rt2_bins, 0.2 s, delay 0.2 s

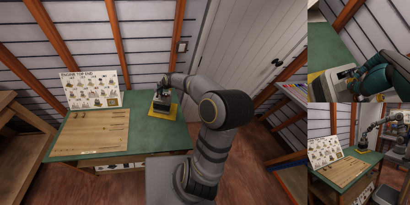R 543 79 227, 0 0 -100, 97 23 0, 2, tips 13 28 105, 13 48 105, 5 37 59. Base. Camera 17 154 746, 65 -4 -76, -6 -100 0

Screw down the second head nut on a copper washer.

0 128 128 128 128 128 128 227 124 128 128 132 128 128 128 128 128 128 128 128
